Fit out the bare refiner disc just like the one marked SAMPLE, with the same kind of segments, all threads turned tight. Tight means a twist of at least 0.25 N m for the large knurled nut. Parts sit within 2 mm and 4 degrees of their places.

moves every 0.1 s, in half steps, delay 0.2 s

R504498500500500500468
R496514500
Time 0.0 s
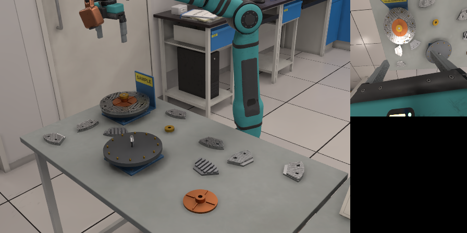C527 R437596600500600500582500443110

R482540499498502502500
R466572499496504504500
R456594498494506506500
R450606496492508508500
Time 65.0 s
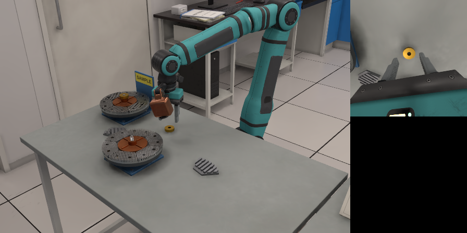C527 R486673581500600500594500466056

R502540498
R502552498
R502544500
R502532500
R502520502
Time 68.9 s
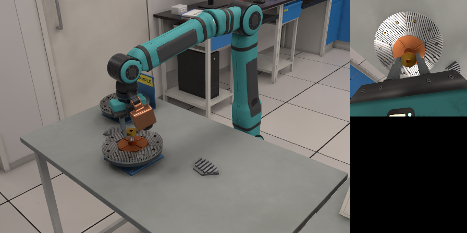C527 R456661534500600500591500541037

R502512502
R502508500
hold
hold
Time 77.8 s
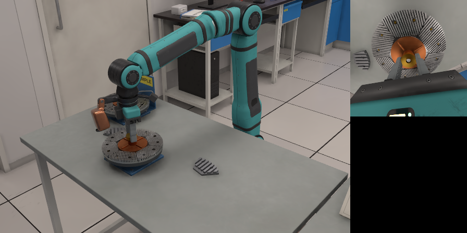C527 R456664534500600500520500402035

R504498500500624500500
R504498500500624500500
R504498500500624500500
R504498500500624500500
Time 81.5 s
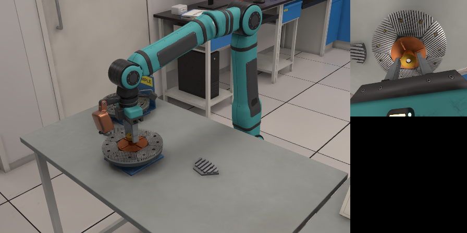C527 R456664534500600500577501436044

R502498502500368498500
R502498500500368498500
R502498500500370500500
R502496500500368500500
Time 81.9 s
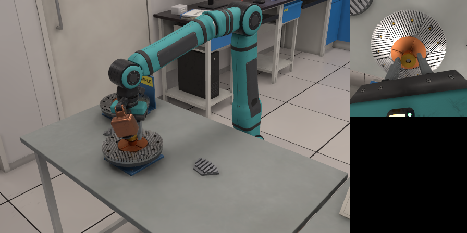C527 R456664534500600500600500503044

R502496502500368500500
R502498502500368498500
R502498502500370498500
R502498500500368500500
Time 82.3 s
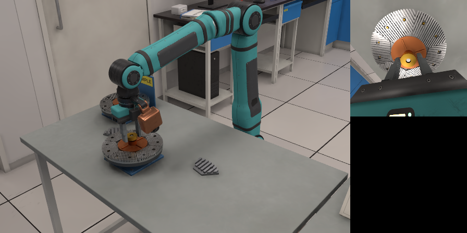C527 R456664534499600500565500576044

R502498500500390500500
R502498500500426500500
R502498500502464500500
hold
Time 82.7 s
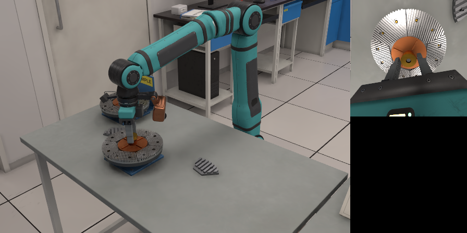C527 R456664534500600500494500600044

hold
R502496502500500500500
R502498502500500500481
hold
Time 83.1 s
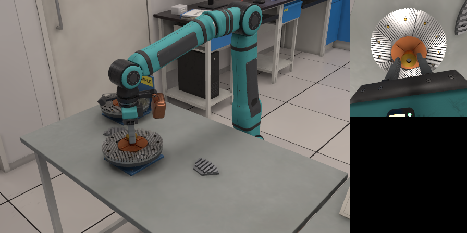C527 R456664534500600500484500599044

hold
R502498500
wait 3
R502498500500546500500
R502498500500592500500
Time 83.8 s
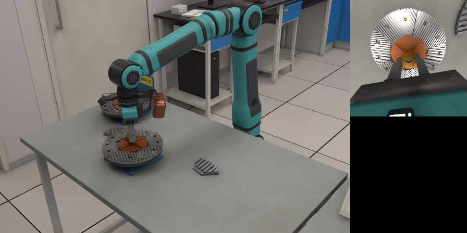C527 R456664534500600500484500599035

R502498500500626502500
R502498500500632502500
R502500502500632502500
R502500502498632500500
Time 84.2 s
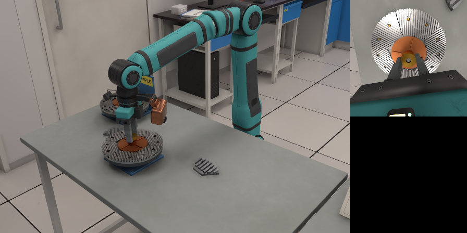C527 R456664534500600500548500588035

R502500502498632500500
R502500502500632502500
R502500502500632502500
R502500502500632502500
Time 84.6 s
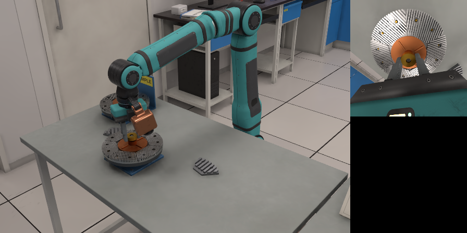C527 R456664534500600500597500523035

R504498502500632502500
R504498502500632502500
R504498502500632502500
R504498502500632502500
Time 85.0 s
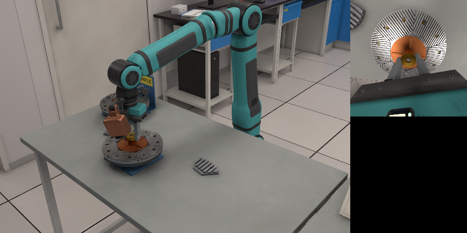C527 R456664534500600500582500443035

R504498502500632502500
R504498502500630502500
R504498502500630500500
R504498502500632500500
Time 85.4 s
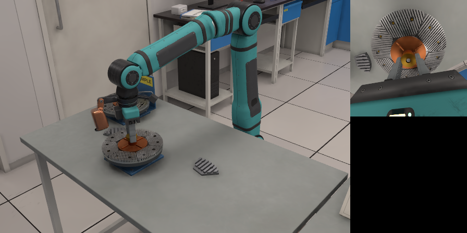C527 R456664534500600500513500401035

R504498500500632500500
R504500500500632500500
R504500500500632500500
R504500500500632500500
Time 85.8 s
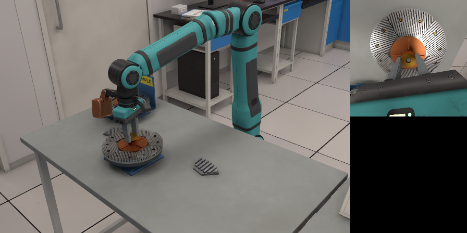C527 R456664534500600500428500431035

R504500500500632500500
R504498500500632500500
R504498498500632500500
R504498498500624500500
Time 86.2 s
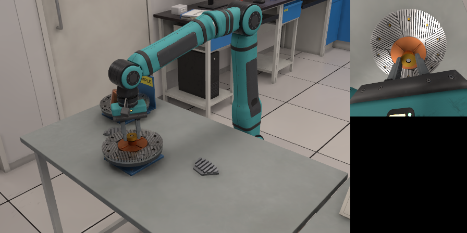C527 R456664534500600500400500497035

R502498498500592500500
R502498498500554500500
R502498500500524500500
hold
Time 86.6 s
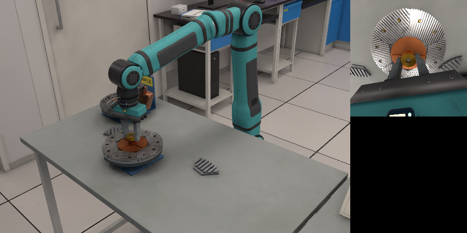C527 R456664534500600500417500555035

hold
hold
R502498498500498500510
R502498498500498500509
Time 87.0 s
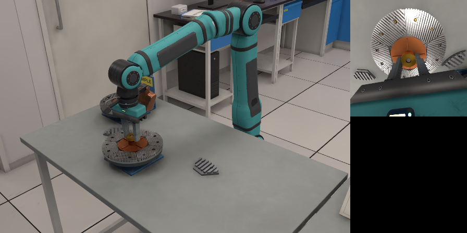C527 R456664534500600500419500559035

R502498500
hold
R502498502500474500500
R502498500500430500500
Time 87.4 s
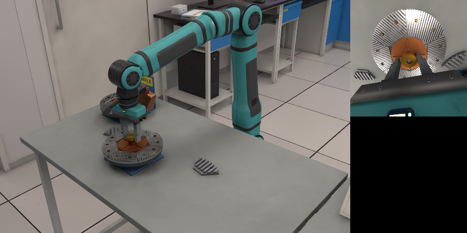C527 R456664534500600500419500558044

R502498500500392500500
R502496502500372500500
R502496502500368500500
R502496502500368500500
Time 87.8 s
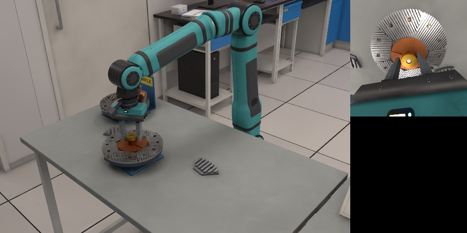C527 R456664534500600500400500507044

R502498500500368500500
R502498500500368500500
R502498500500368500500
R502498502498370500500
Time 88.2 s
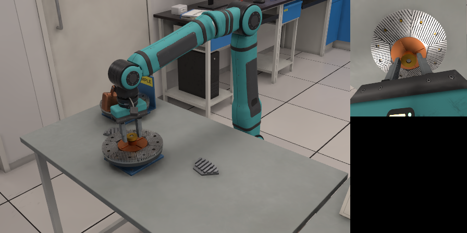C527 R456664534500600501429501430044

R502498502498370500500
R502498502500368500500
R502496500500368500500
R502496500500368500500
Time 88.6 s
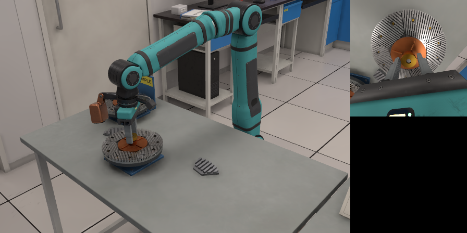C527 R456664534500600500504500400044

R502498502500370500500
R502498502500368500500
R502498502500368500500
R502496500500368500500
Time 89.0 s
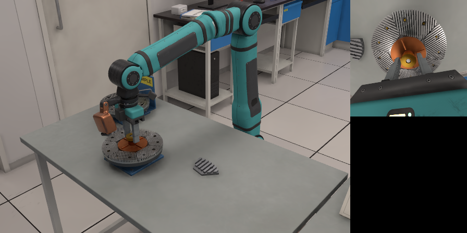C527 R456664534500600501576501435044

R502498500500370498500
R502498500500368498500
R502498502500368498500
R502498502500368500500
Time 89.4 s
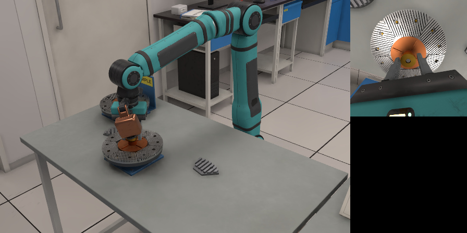C527 R456664534500600500599500513044

R502496502500370500500
R502498500500368500500
R502498500500368500500
R502498500500368500500
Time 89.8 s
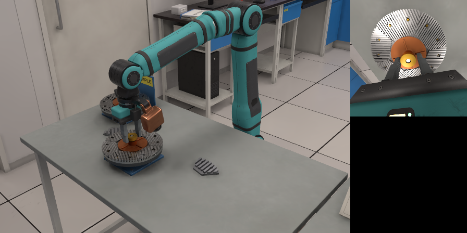C527 R456664534500600500547500588044

R502496500502390500500
R502496502502426500500
R502498502502464500500
hold
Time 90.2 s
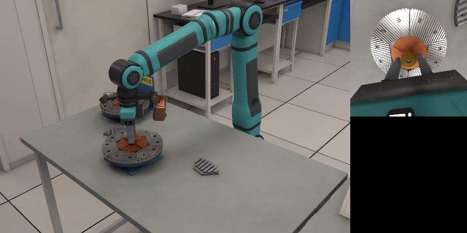C527 R456664534500600500490500599044

R502498500500498500500
hold
R502498500500500500481
hold
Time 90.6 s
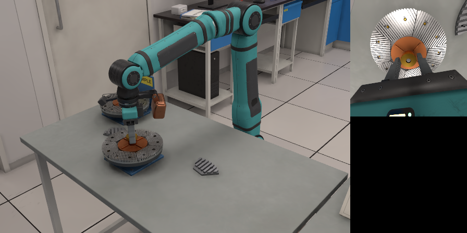C527 R456664534500600500484500599044

hold
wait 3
R502498500500546500500
R502498500498592500500
R502498500498626500500
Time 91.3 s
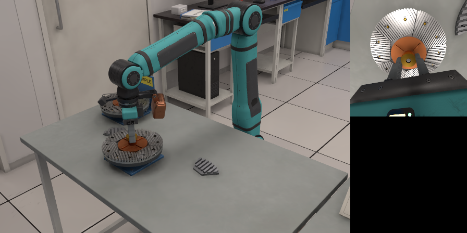C527 R456664534500600500485500599035

R502498500498632500500
R502498502498632500500
R502498502500632502500
R502498502500632502500
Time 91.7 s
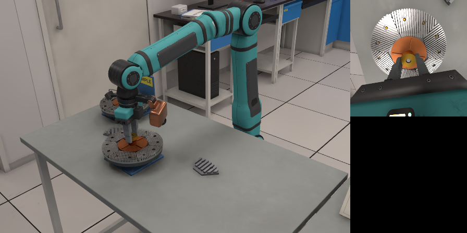C527 R456664534500600500557500582035

R502498502500632502500
R502498502498632502500
R502498502498632502500
R502498502500632502500
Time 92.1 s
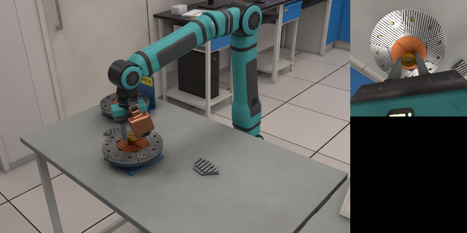C527 R456664534500600500599500513035

R504498502500632502500
R504498502500632502500
R504498502500632502500
R504498502500632502500
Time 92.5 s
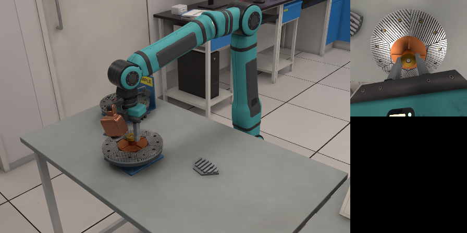C527 R456664534500600500576500435035

R504498502500630500500
R504498502500632500500
R504498502500632500500
R504498500500632500500
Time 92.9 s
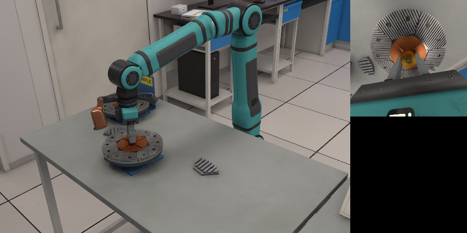C527 R456664534500600500503500400035

R504498500500632500500
R504498500500632500500
R504498500500632500500
R504498500500630500500
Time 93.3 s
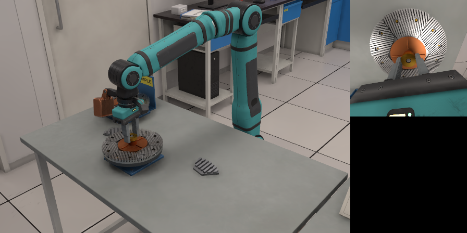C527 R456665534500600500421500439035

R504498500500632500500
R504498498500632500500
R504498498500626500500
R502498498500592500500
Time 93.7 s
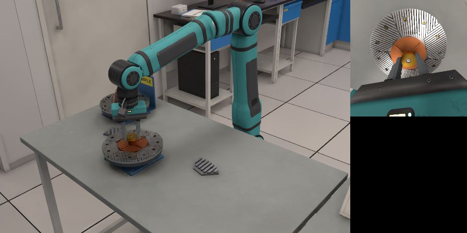C527 R456665534500600500400500507035

R502498500500554500500
R502498500500522500500
hold
hold
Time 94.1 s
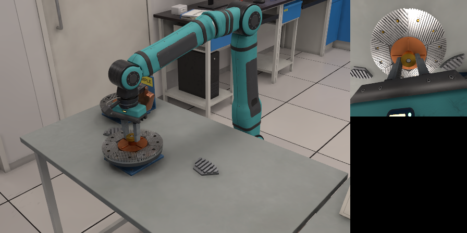C527 R456665534500600500418500558035

hold
R502498498500500500510
R502498498500500500509
hold
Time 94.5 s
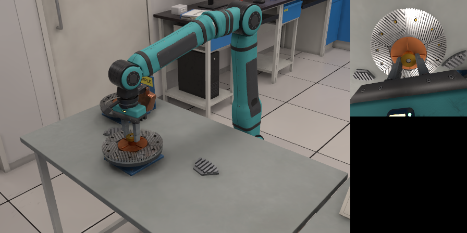C527 R456665534500600500419500559045

R502498502
R502498502500474500500
R502496502500430500500
R502496500500390500500
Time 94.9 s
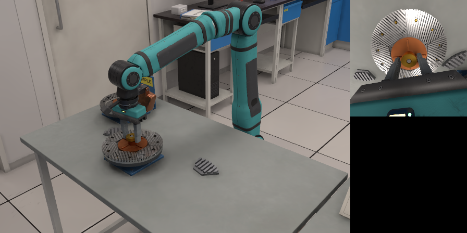C527 R456665534500600500414500552044

R502496502500372500500
R502498502500368500500
R502498502500368500500
R502498500500368500500
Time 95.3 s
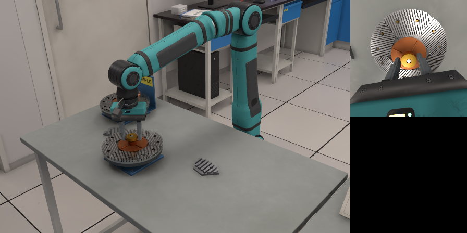C527 R456665534500600500403500475044

R502498500500368500500
R502498500500368500500
R502498502498368500500
R502498502498370500500
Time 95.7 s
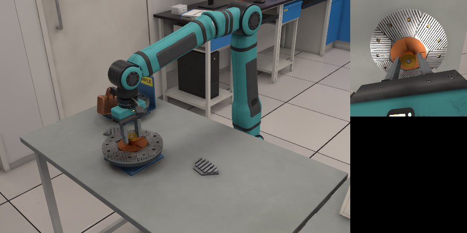C527 R456665534500600501445501417044

R502496502500370500500
R502496500500368500500
R502498500500368500500
R502498500498368500500
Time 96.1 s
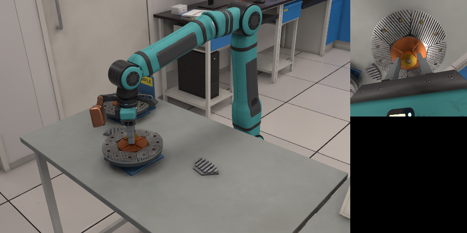C527 R456665534500600501524501403044

R502498502500368500500
R502496502500368500500
R502498502500368500500
R502498500500370500500
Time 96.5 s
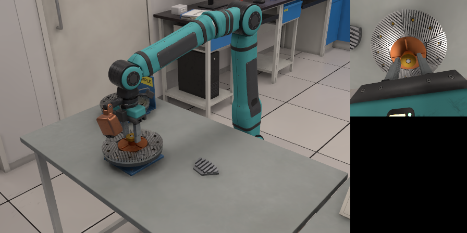C527 R456665534500600500588500453044

R502498500500370500500
R502498500500368498500
R502498502500368498500
R502498502500368498500
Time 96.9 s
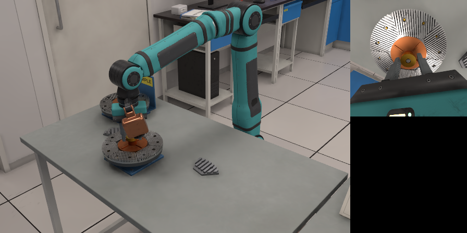C527 R456665534500600500594500534044

R502496502500370500500
R502496500500368500500
R502498500500368500500
R502498500500388500500
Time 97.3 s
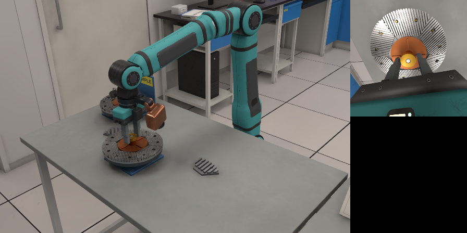C527 R456665534500600500528500596044

R502498502502426500500
R502496502502464500500
R502498500
hold
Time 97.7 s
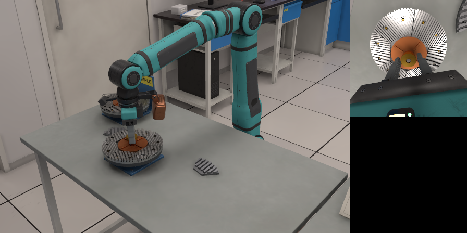C527 R456665534500600500485500599044

hold
R502498502500500500481
hold
hold
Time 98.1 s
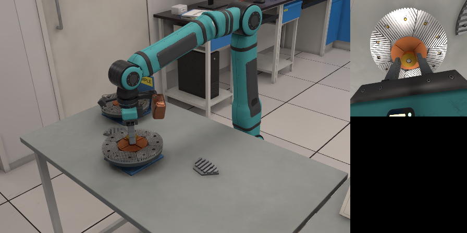C527 R456665534500600501484500599041

hold
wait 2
R502498500498544502500
R502498500498590502500
R502498500498622502500
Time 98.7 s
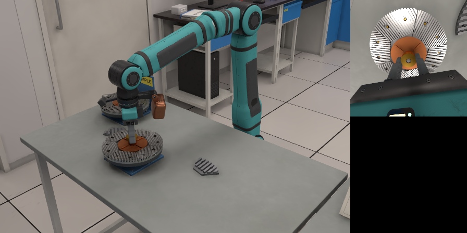C527 R456665534500600500490500599035

R502498500500626500500
R502498502500626500500
R502498502498626500500
R502498502500626500500
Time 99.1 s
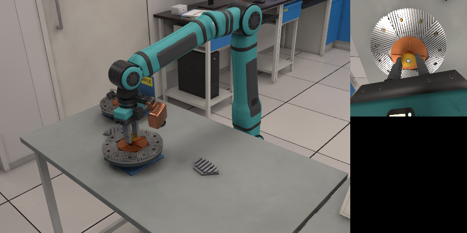C527 R456665534500600500563500578035

R502498502500626502500
R502498502500626502500
R502498502500626502500
R502498502500628502500
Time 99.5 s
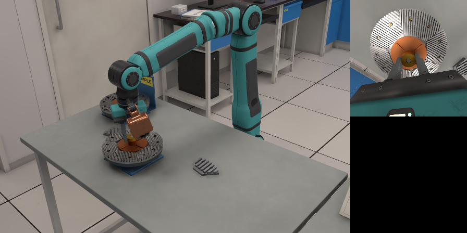C527 R456665534500600500600500509035

R504498502500628502500
R504498502500626502500
R504498502500626502500
R504498502500626502500
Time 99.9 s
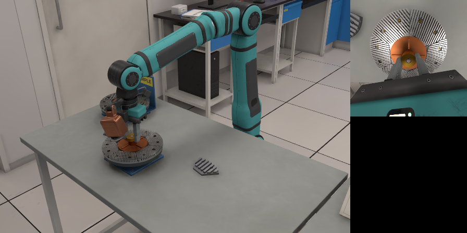C527 R456665534500600500576500435035

R504498502500626502500
R504498502500626500500
R504498502500626500500
R504498500500628500500
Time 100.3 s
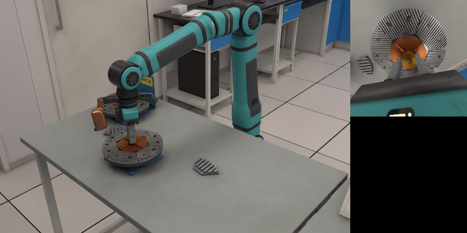C527 R456665534500600500496500400035

R504498500500628500500
R504498500500626500500
R504498500500626500500
R504498500500626500500
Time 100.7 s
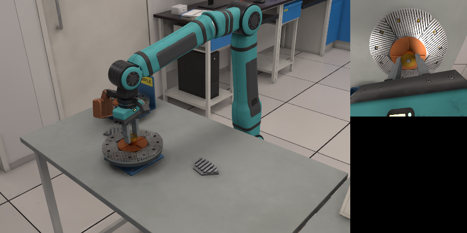C527 R456665534500600500425500433035

R504498500500622500500
R504498500500600500500
R504498500500570500500
R504498500500538500500
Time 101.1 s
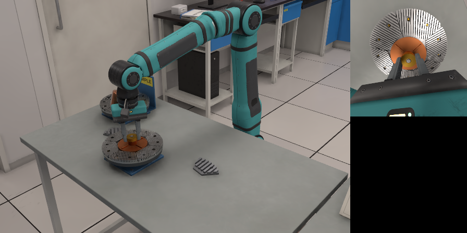C527 R456665534500600500400500493035

hold
hold
hold
R504498500500502500517
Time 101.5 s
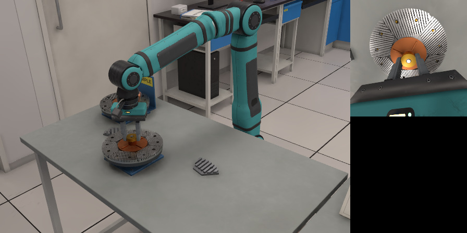C527 R456665534500600500400500508035

hold
hold
hold
R500494500
